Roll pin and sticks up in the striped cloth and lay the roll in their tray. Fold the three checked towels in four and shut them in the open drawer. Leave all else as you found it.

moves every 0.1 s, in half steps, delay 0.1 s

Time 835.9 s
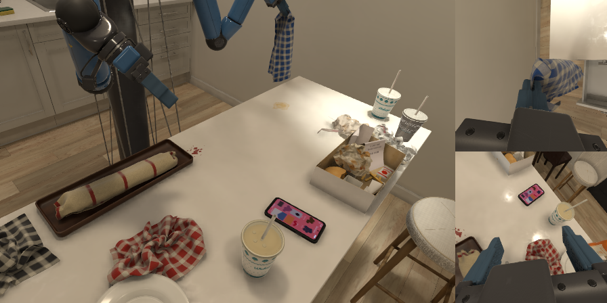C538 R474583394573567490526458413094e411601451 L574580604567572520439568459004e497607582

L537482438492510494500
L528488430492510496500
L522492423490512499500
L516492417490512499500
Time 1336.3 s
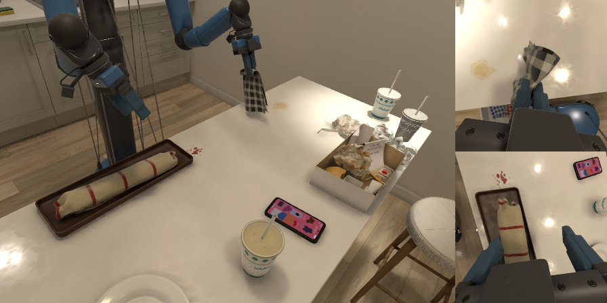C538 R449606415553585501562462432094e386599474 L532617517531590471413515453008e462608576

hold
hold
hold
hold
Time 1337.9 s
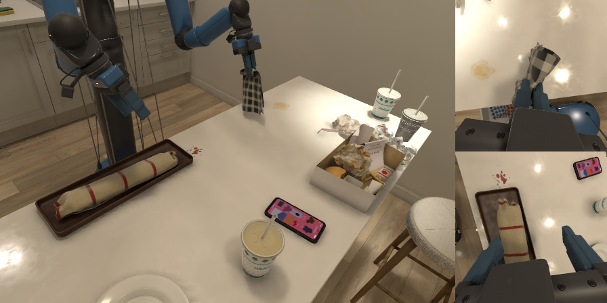C538 R449606414553585501562462432094e386599474 L532617517531591471413514453008e462608576

hold
hold
hold
hold
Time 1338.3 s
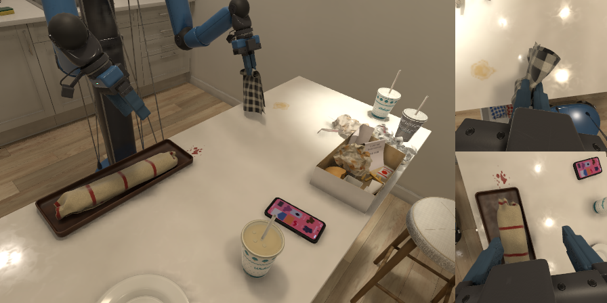C538 R449606414553585501562462432094e386599474 L532617517531591471413514453008e462608576

hold
hold
hold
hold
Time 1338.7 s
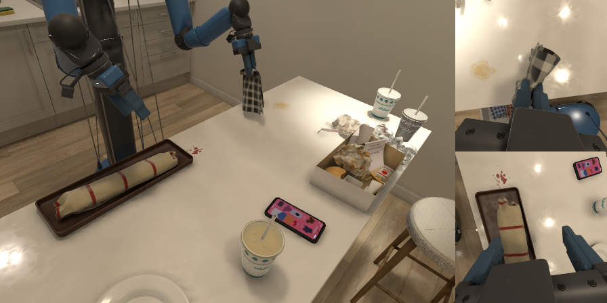C538 R449606414553585501562462432094e386599474 L532617517531591471413514453008e462608576

hold
hold
hold
R500494500500502498500 L499498516504506498500
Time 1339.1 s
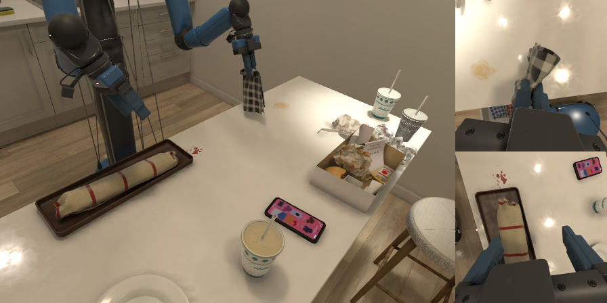C538 R449606414553585501562462432094e386599474 L532617517531591471413514453008e462608576

R498490500 L498496534508510494500
R496484500498504496500 L499494554510516491500
R496478502498506494500 L500492568513520487500
R496478502500506494500 L500494572515522487500
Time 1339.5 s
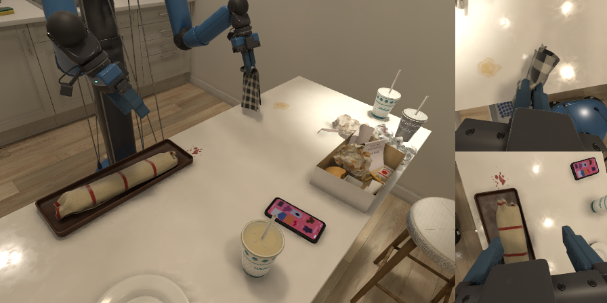C538 R448604414555583499560460431094e386599474 L532616525533591473410521463008e459610580

R496478500500506494500 L502494570515522487500
R498478498500506494500 L504496568515522487500
R498478500500506494500 L506498568515522485500
R496478500500504494500 L508498566515520485500
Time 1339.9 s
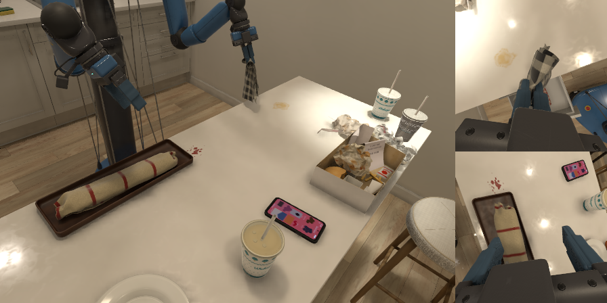C538 R448599414559581496554457428094e385599474 L532615541538590477408534482008e454611586

R496480500500504494500 L507500564515520487500
R496478500498506494500 L507502562518522491500
R496478500500506494500 L507506564518524497500
R498478500500506494500 L509516564520524501500
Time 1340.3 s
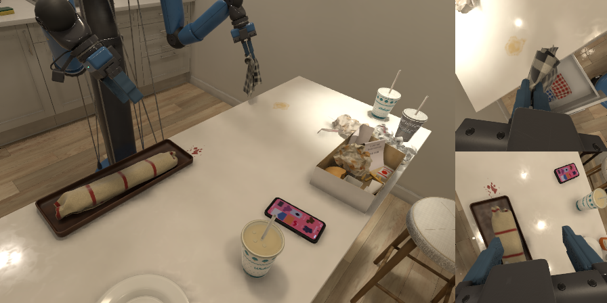C538 R447595414562578494550454426094e384600474 L533615553542589480409542499008e451612589

R498480500500506494500 L511524563520524501500
R496480500500506494500 L513530561520524501500
R496478500500506494500 L513534561520524503500
R496478500498506494500 L511538555520524503500
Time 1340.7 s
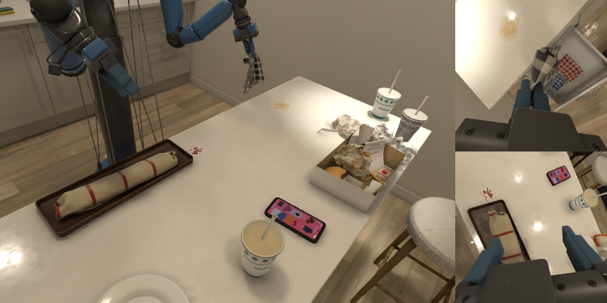C538 R446590414565575490544452424094e384600474 L536621569537592487411539525008e450612592

R496478500498506494500 L509542550518524501500
R496478500500506494500 L504544544516522503500
R496478500500504494500 L502546536510522507500
R496478500500504494500 L500554530507522510500
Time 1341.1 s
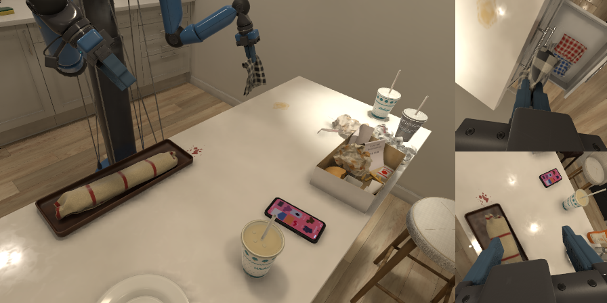C538 R446585414568572487539449423094e383600474 L538629578533594492416533543007e449612593

R498478500500506494500 L497562526503520512500
R498478500500506494500 L495566522501520514500
R496478500500506494500 L495566518499520514500
R496478500500506494500 L497564512501516512500
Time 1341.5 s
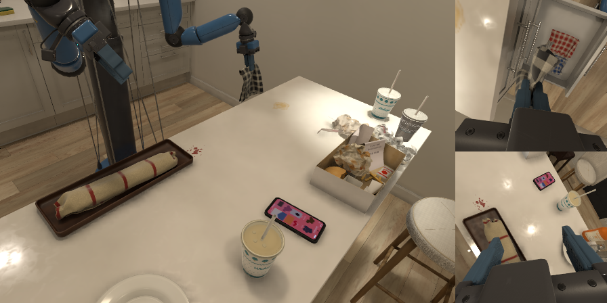C538 R445581414570569484533448422094e383599473 L537643584523597490422524558007e449612593

R496478498498506494500 L496560506501514510500
R496478498498506494500 L498556502500510506500
R496478500500506494500 L498552502502504504500
R496478500500506494500 L498550500502502502500
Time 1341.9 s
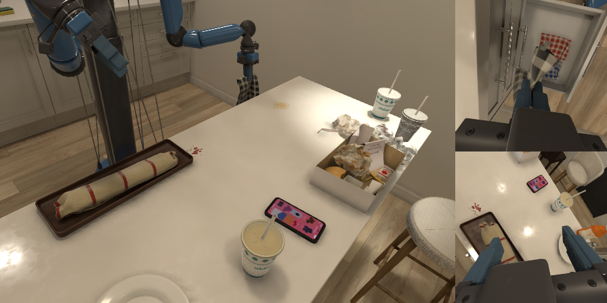C538 R444575414573565479526445421094e382599472 L537658586513598488427518566007e450612594

R496480500500504494500 L500548500502504502500
R496484500500504494500 L500538500
R498488500 L500524500
R500494500500502498500 L500512500500500500500
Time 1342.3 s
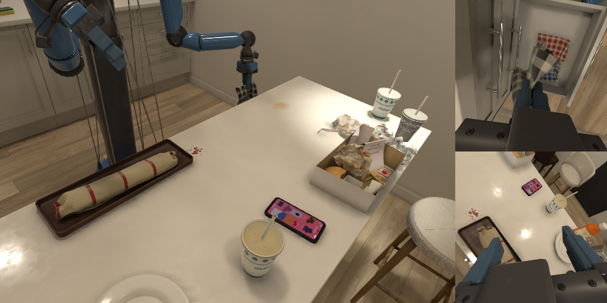C538 R443571414575562476521444420094e382599472 L537668586512599489428516568007e450612594

R500496500
hold
hold
hold
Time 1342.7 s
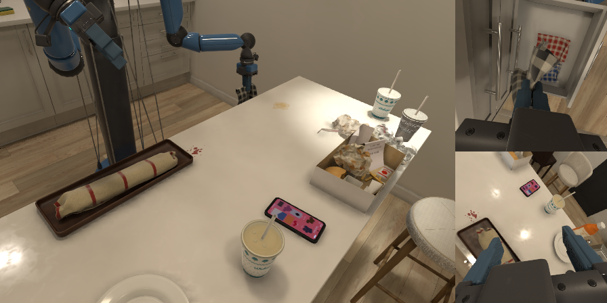C538 R443571414575562476520444420094e382599472 L537669586512599489428516568007e450612594

hold
B500496500
B500485501
B500471503
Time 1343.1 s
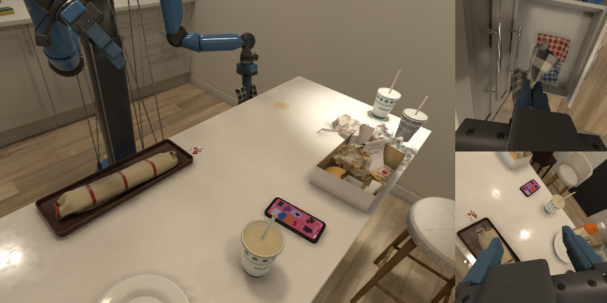C538 R443570414575562476520444420094e380599470 L536669586511599489428516568007e448612592

B501461504
B501455504
B501456503
B500462503
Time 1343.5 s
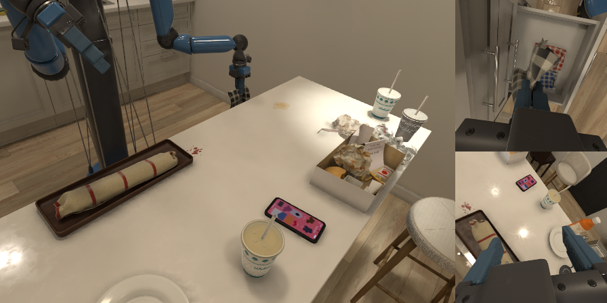C538 R432571401575562477521444420094e369599457 L523668574512599489427516567007e435612579

B500474502
B500488501
hold
hold
